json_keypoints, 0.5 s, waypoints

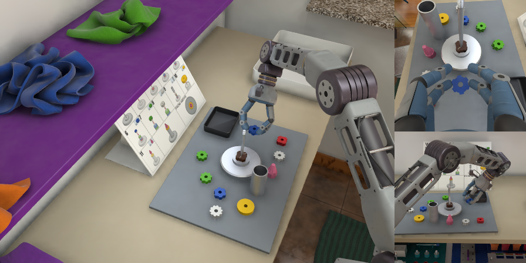R 663 -496 937, 14 60 -79, 97 -24 0, 29, tips 18 -22 147, 18 22 146, -18 25 147, -18 -24 147. Base. Camera 669 422 1821, 14 -69 -71, -98 -19 -1
{"arm": {"points": [646.1, -567.2, 1032.2, 639.5, -489.9, 937.5, 686.8, -501.5, 937.3], "thumb": [18.3, -22.4, 146.9], "index": [18.4, 22.3, 146.4], "middle": [-18.4, 24.7, 147.0], "ring": [-18.4, -24.3, 147.2]}, "base": [0.0, 0.0, 0.000]}

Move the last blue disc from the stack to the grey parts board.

{"arm": {"points": [641.8, -577.9, 973.8, 635.1, -501.0, 878.8, 682.9, -512.7, 878.6], "thumb": [18.3, -23.0, 146.5], "index": [18.4, 22.4, 146.7], "middle": [-18.4, 14.3, 144.0], "ring": [-18.4, -14.2, 144.1]}, "base": [0.1, 0.1, 0.000]}
